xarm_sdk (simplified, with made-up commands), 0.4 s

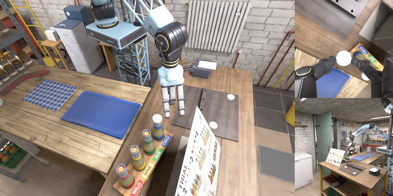R 328 728 236, 0 0 -100, 69 73 0, 37, tips 0 -31 175, 30 111 168, 0 29 178, -30 112 168. Base. Camera 743 1008 776, -47 -48 -74, -65 76 -8
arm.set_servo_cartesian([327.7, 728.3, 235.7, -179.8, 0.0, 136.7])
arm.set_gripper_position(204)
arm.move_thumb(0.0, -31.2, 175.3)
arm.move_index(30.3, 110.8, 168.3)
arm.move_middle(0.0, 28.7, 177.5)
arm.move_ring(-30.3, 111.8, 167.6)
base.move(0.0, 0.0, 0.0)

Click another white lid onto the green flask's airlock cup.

arm.set_servo_cartesian([425.6, 742.2, 257.0, -179.7, -0.1, 143.3])
arm.set_gripper_position(121)
arm.move_thumb(0.0, -29.8, 174.9)
arm.move_index(30.3, 116.1, 163.9)
arm.move_middle(0.0, 26.2, 177.0)
arm.move_ring(-30.3, 116.8, 163.5)
base.move(0.0, -0.1, 0.0)
